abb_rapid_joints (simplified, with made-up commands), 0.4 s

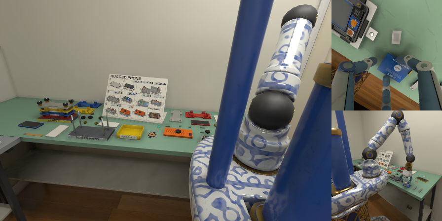R joints 29 36 -7 132 34 22 19, 327 -150 27, -1 17 -99, 6 -98 -17, 51, tips 0 -32 146, 30 16 146, -30 16 146. Torso joints 589. Base. Camera -400 273 504, 92 6 -40, 9 -100 5
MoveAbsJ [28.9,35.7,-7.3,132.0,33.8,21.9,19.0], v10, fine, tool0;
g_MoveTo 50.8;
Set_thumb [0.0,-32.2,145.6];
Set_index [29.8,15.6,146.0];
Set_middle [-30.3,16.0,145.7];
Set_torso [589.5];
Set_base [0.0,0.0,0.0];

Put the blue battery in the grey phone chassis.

MoveAbsJ [28.7,35.4,-7.5,132.1,33.7,22.1,19.2], v10, fine, tool0;
g_MoveTo 33.4;
Set_thumb [0.0,-29.3,145.3];
Set_index [22.6,13.4,144.7];
Set_middle [-23.4,13.7,144.5];
Set_base [0.0,-0.1,0.0];
